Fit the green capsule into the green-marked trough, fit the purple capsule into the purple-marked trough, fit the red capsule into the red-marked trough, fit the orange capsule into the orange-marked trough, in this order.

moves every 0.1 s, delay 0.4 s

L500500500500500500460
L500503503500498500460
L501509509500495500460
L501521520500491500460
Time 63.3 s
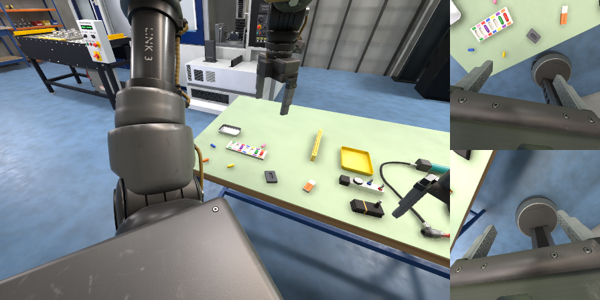C538 R584576282500600500543500410110e568482218 L532558374500600500543500410110e472485351

L502533531500488500460
L502543537500486500460
L502548538500486500460
L502551535501486500466
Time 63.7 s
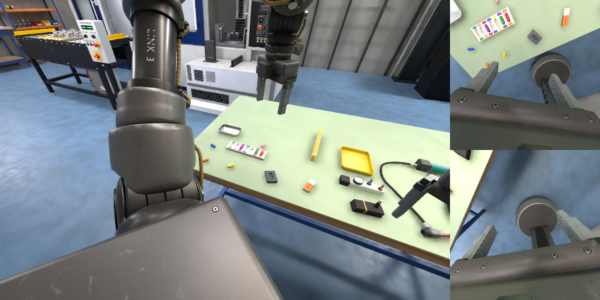C538 R584576282500600500543500410110e568482219 L532560376500600500547500412085e472485352

L502552531501486500500
L502553528501485500500
L502555527501485499500
L502556524501486499500
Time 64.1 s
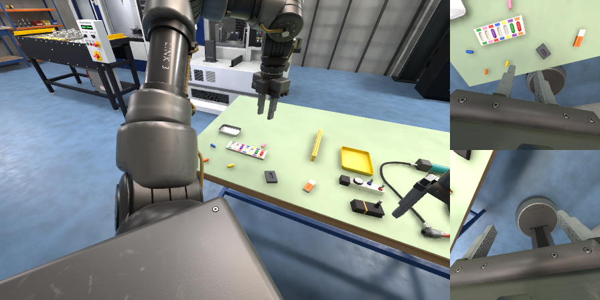C538 R584576282500600500543500410110e568482218 L532577389500600499562500421028e476494360

L502558520501486499500
L501553515500486500500
L501546509500486500500
L501535505501488499500
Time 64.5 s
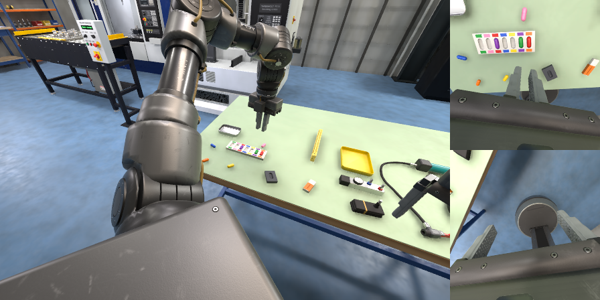C538 R584576282500600500543500410110e568482219 L533598401500600500576500435015e481507369

L501523502501491499500
L500512500
hold
L500501499
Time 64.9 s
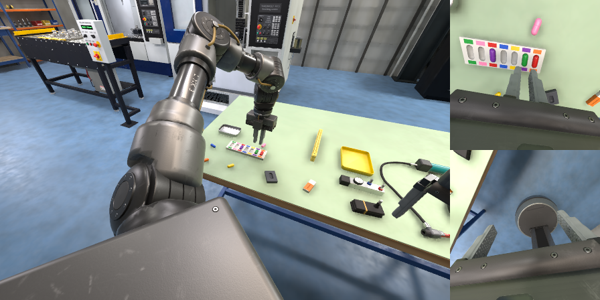C538 R584576282500600500543500410110e568482218 L533617406499600499587500450015e486519375

hold
hold
L500504500
L500509500500499500500
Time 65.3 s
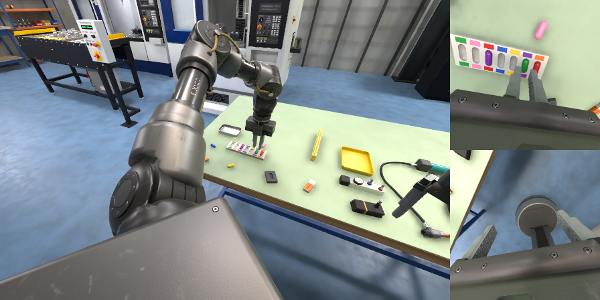C538 R584576282500600500543500410110e568482219 L533622406500600500589500455015e486523376

L500513501
L500513501
L499511500
L500508500
L500505499
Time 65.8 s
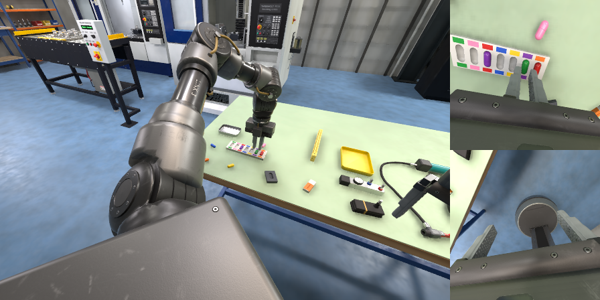C538 R584576282500600500543500410110e568482219 L533624406500600500590500456015e486524377

L500503500
hold
hold
L500500499500500500495
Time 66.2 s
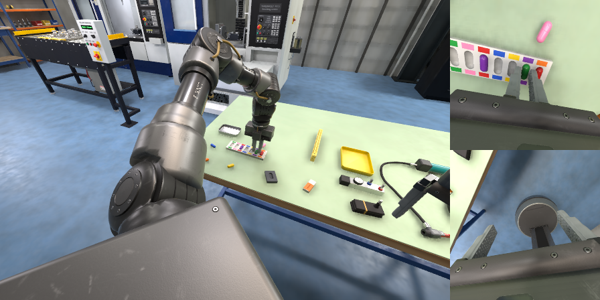C538 R584576282500600500543500410110e568482219 L533628406500600500590500456015e487527378

hold
hold
hold
hold
hold
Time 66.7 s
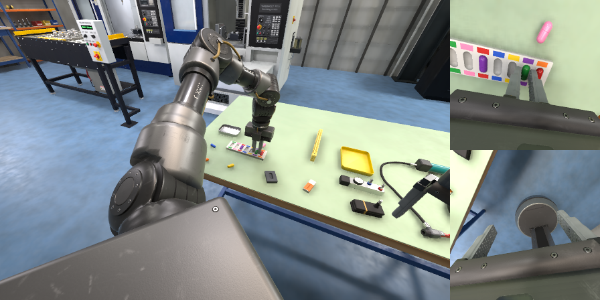C538 R584576282500600500543500410110e568482219 L533629406500600500590500456015e487527378

L500493500500500500497
L498486501
L492484504
L483488508
L472492514
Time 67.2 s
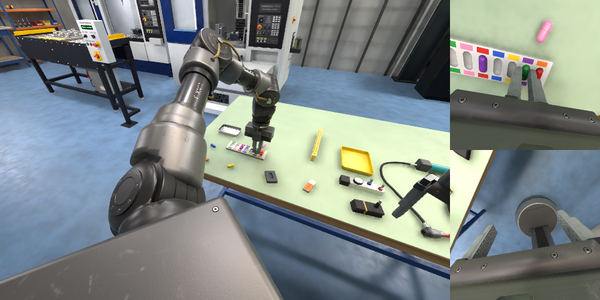C538 R584576282500600500543500410110e568482219 L533629406500600500590500456012e487527378

L464495518
L459497520
L459499520
L464501518
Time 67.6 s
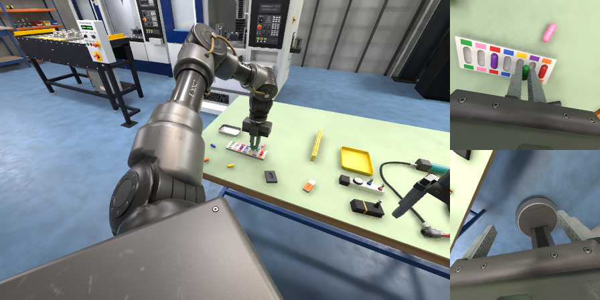C538 R584576282500600500543500410110e568482219 L529624408500600500590500456012e484525377

L470503514
L480504510
L488505506
hold
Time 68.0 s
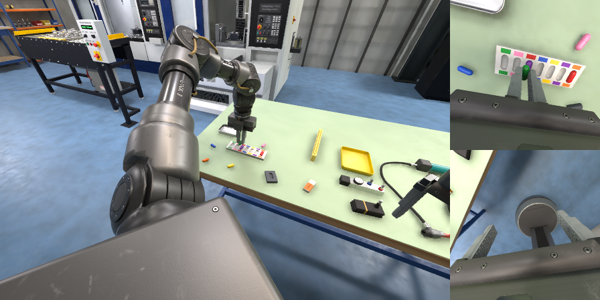C538 R584576282500600500543500410110e568482219 L514623416500600500590500456012e473526378

hold
hold
L499504500
L499508500
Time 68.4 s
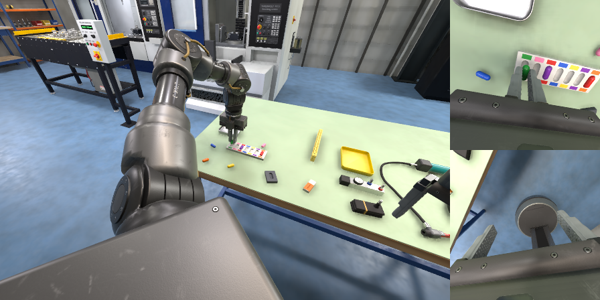C538 R584576282500600500543500410110e568482218 L507624420500600500590500456012e468528378

L499511499
L499509499
L500506499
L500503500500500500508
hold
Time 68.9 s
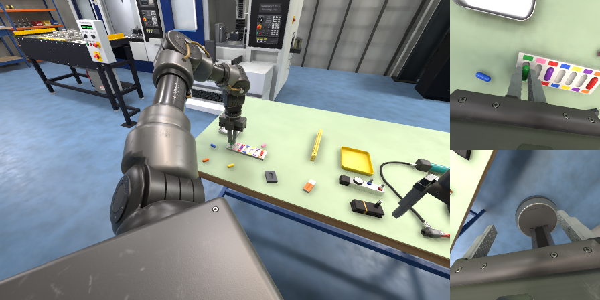C538 R584576282500600500543500410110e568482219 L506626420500600500590500456012e467529379

hold
hold
hold
hold
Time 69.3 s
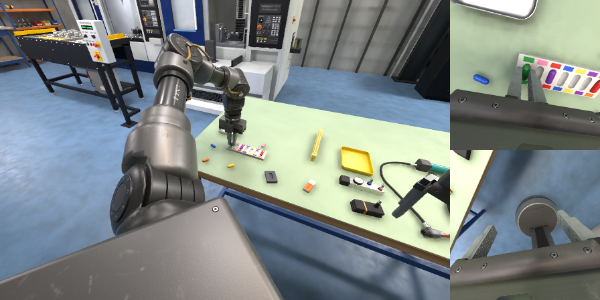C538 R584576282500600500543500410110e568482219 L506628420500600500590500456015e468530379

hold
L500493500
L503486498
L516483492
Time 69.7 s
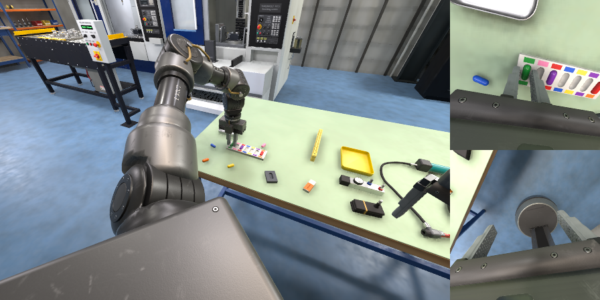C538 R584576282500600500543500410110e568482219 L506629420500600500590500456020e468530379

L529488485
L530497485
L521505489
L509506495
